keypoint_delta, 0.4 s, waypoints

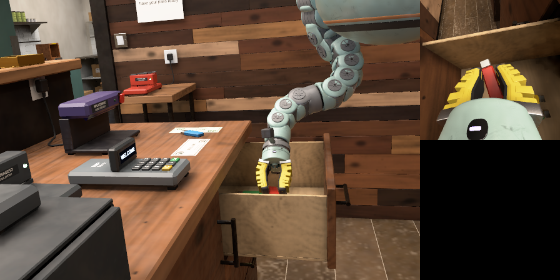R 123 379 914, -20 64 -74, -97 -1 26, 21. Camera 513, -2 26 96, 100 8 0

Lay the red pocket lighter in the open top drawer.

R526542518486501505517501496
